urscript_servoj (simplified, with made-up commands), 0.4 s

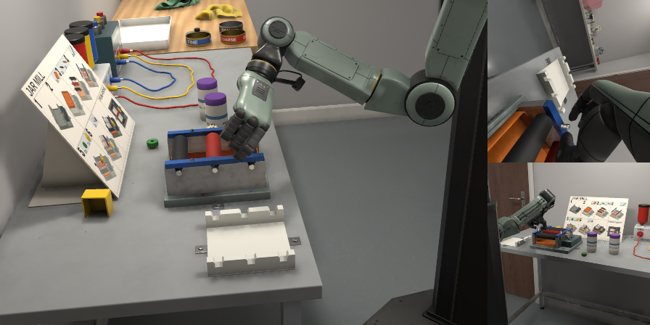R joints 60 8 109 47 -96 -109, 452 -337 104, 45 -36 -82, 63 78 1, 13, tips 22 34 129, 23 79 130, 8 52 89, -13 49 78. Torso joints 667. Base. Camera 1210 492 646, -62 -65 -45, -70 71 -5
servoj([1.0549, 0.1314, 1.9050, 0.8257, -1.6760, -1.9030])
rq_move(227)
set_thumb([0.022, 0.034, 0.129])
set_index([0.023, 0.079, 0.130])
set_middle([0.008, 0.052, 0.089])
set_ring([-0.013, 0.049, 0.078])
set_torso([0.667])
set_base([0.000, 0.000, 0.0000])

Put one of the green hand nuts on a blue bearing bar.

servoj([1.1234, 0.1020, 2.0300, 0.8153, -1.6537, -1.6823])
set_index([0.023, 0.080, 0.130])
set_ring([-0.013, 0.049, 0.079])
